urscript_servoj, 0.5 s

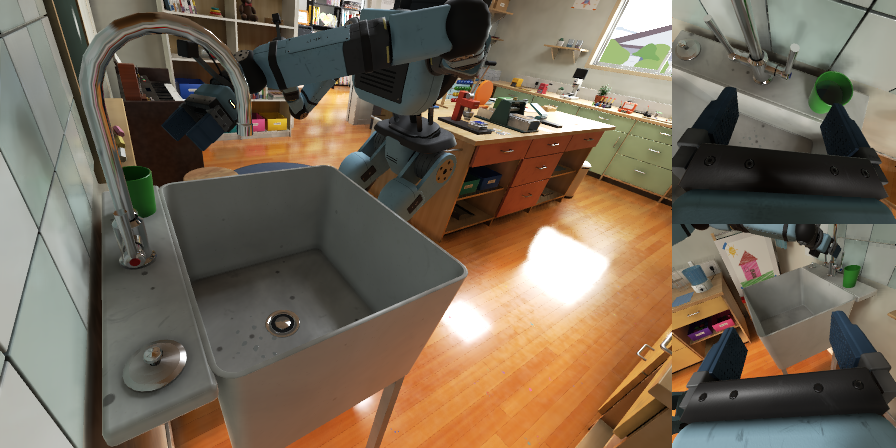R joints 21 28 -20 134 -107 52 -17, 464 -101 572, 36 93 -7, 93 -36 0, 94. L joints 100 37 -117 76 43 -52 -103, 848 370 487, 77 29 -56, 26 -96 -14, 94. Torso joints 285. Camera 928 971 682, -50 -68 -54, -85 52 12
servoj([0.3728, 0.4896, -0.3482, 2.3347, -1.8615, 0.9038, -0.2891]) # right
rq_move(0) # right
servoj([1.7452, 0.6484, -2.0368, 1.3338, 0.7498, -0.9097, -1.7989]) # left
rq_move(1) # left
set_torso([0.285])

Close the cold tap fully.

servoj([0.3732, 0.4897, -0.3481, 2.3347, -1.8623, 0.9042, -0.2879]) # right
servoj([1.7527, 0.6595, -2.0336, 1.3614, 0.7541, -0.9250, -1.7967]) # left
rq_move(0) # left
